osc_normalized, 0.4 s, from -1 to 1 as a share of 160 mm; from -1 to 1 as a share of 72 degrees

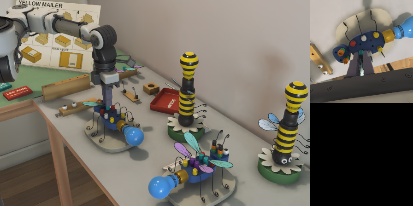R 549 -34 884, -1 0 -100, -16 -99 0, 10. Base. Camera 31 -945 1493, 53 68 -51, 79 -62 0

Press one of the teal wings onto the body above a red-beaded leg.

[-0.013, -0.006, -0.013, 0.000, 0.000, 0.000, 1.00, 0.000, 0.000, 0.000]
